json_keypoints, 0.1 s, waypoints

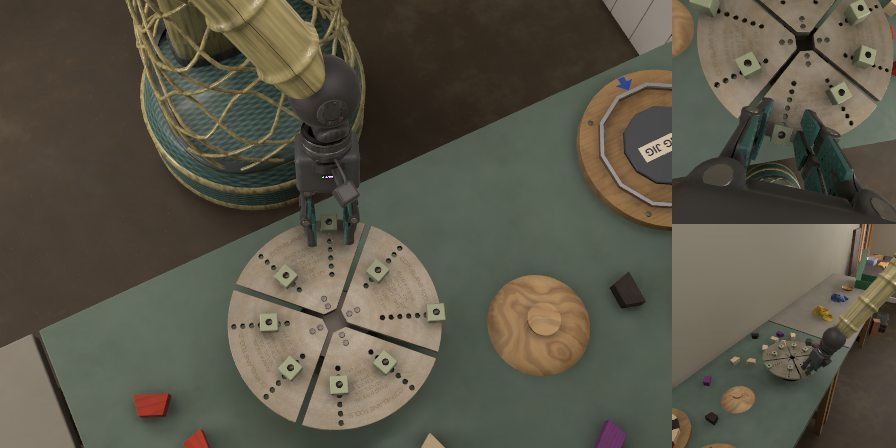R 671 -93 135, 38 -15 -91, -37 -93 0, 38. Camera 1025 -251 1290, -29 14 -95, 42 91 0
{"arm": {"points": [624.7, -74.9, 244.0, 681.6, -66.2, 134.7, 660.2, -120.0, 134.7]}}

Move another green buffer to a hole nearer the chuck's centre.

{"arm": {"points": [624.2, -75.2, 244.7, 674.1, -84.1, 135.5, 666.7, -102.7, 135.5]}}
